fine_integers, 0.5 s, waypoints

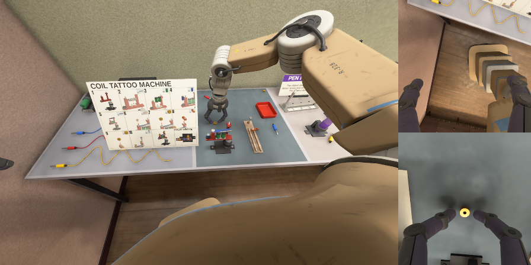R 471 -278 845, 0 0 -100, -26 -96 0, 26, tips 0 -22 146, 0 21 147. L 283 299 1166, 0 0 -100, 0 -100 0, 126, tips 0 75 146, 0 -74 147. Base. Camera 90 -28 1358, 55 -23 -81, -38 -92 0
47138,-27797,84475,31125,-4173,-41,2621,0,-2177,14629,0,2103,14672,28330,29860,116571,-31409,1,26,12610,0,7455,14602,0,-7402,14656,0,0,0

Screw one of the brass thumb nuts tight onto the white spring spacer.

47126,-27838,83444,31123,-4177,2,2614,0,-2220,14655,0,2119,14692,28321,29853,116574,-31400,2,27,12610,0,7455,14602,0,-7402,14657,1,14,2
